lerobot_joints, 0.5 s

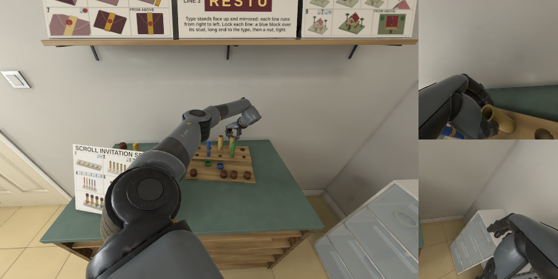R joints 74 83 -41 124 81 -89 59, 543 -205 431, 0 0 -100, 100 0 0, 96, tips 17 -13 122, 29 106 123, 6 107 125, -18 107 121. L joints 68 58 -69 38 -125 82 -88, 655 531 121, 0 0 -100, 6 -100 0, 25, tips 17 -26 123, 25 -68 124, 6 -68 124, -13 -40 66. Torso joints 667. Base. Head 52 37. Camera 103 68 636, 49 63 -60, 79 -62 0
{"right_j1.pos": 73.8, "right_j2.pos": 82.6, "right_j3.pos": -40.9, "right_j4.pos": 124.0, "right_j5.pos": 81.1, "right_j6.pos": -88.5, "right_j7.pos": 59.2, "right_grip.pos": 100, "right_thumb_x.pos": 16.8, "right_thumb_y.pos": -12.7, "right_thumb_z.pos": 121.9, "right_index_x.pos": 29.1, "right_index_y.pos": 106.0, "right_index_z.pos": 123.5, "right_middle_x.pos": 5.6, "right_middle_y.pos": 107.0, "right_middle_z.pos": 124.6, "right_ring_x.pos": -18.0, "right_ring_y.pos": 106.8, "right_ring_z.pos": 121.1, "left_j1.pos": 67.8, "left_j2.pos": 58.0, "left_j3.pos": -68.8, "left_j4.pos": 38.0, "left_j5.pos": -125.2, "left_j6.pos": 81.9, "left_j7.pos": -88.5, "left_grip.pos": 26, "left_thumb_x.pos": 16.6, "left_thumb_y.pos": -26.5, "left_thumb_z.pos": 123.4, "left_index_x.pos": 25.5, "left_index_y.pos": -68.4, "left_index_z.pos": 124.4, "left_middle_x.pos": 5.6, "left_middle_y.pos": -68.0, "left_middle_z.pos": 124.3, "left_ring_x.pos": -13.1, "left_ring_y.pos": -40.3, "left_ring_z.pos": 66.0, "t1.pos": 667.0, "forward.pos": 0.0, "left.pos": 0.0, "turn_left.pos": 0.0, "pan.pos": 52.0, "tilt.pos": 37.1}

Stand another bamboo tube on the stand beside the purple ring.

{"right_j1.pos": 73.8, "right_j2.pos": 82.8, "right_j3.pos": -40.8, "right_j4.pos": 124.1, "right_j5.pos": 81.2, "right_j6.pos": -88.5, "right_j7.pos": 59.2, "right_grip.pos": 100, "right_thumb_x.pos": 16.8, "right_thumb_y.pos": -12.7, "right_thumb_z.pos": 121.9, "right_index_x.pos": 29.1, "right_index_y.pos": 105.9, "right_index_z.pos": 123.5, "right_middle_x.pos": 5.6, "right_middle_y.pos": 107.0, "right_middle_z.pos": 124.6, "right_ring_x.pos": -18.0, "right_ring_y.pos": 106.8, "right_ring_z.pos": 121.1, "left_j1.pos": 69.5, "left_j2.pos": 60.5, "left_j3.pos": -68.8, "left_j4.pos": 41.1, "left_j5.pos": -124.7, "left_j6.pos": 84.5, "left_j7.pos": -88.8, "left_grip.pos": 8, "left_thumb_x.pos": 20.0, "left_thumb_y.pos": -57.3, "left_thumb_z.pos": 111.7, "left_index_x.pos": 24.5, "left_index_y.pos": -51.1, "left_index_z.pos": 119.1, "left_middle_x.pos": 5.6, "left_middle_y.pos": -50.7, "left_middle_z.pos": 117.9, "left_ring_x.pos": -13.2, "left_ring_y.pos": -40.3, "left_ring_z.pos": 60.8, "t1.pos": 667.0, "forward.pos": 0.1, "left.pos": 0.1, "turn_left.pos": 0.0, "pan.pos": 52.0, "tilt.pos": 37.1}
